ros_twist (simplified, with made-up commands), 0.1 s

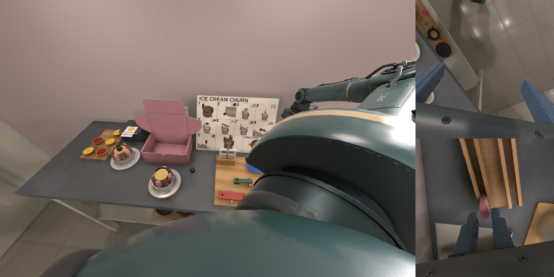R 196 -719 92, -1 0 -100, -88 48 1, 20. L 300 230 386, 0 0 -100, 0 100 0, 110. Base. Head -43 45. Camera 89 -56 580, 52 -49 -70, -69 -73 0

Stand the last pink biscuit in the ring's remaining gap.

right_twist: {linear: {x: 0.004, y: 0.003, z: -0.019}, angular: {x: 0.00, y: 0.00, z: 0.00}}
right_gripper: {position: 0.020}
left_twist: {linear: {x: 0.000, y: 0.000, z: 0.000}, angular: {x: 0.00, y: 0.00, z: 0.00}}
left_gripper: {position: 0.110}
cmd_vel: {linear: {x: 0.000, y: 0.000}, angular: {z: 0.00}}
head: {pan: 0.00, tilt: 0.00}
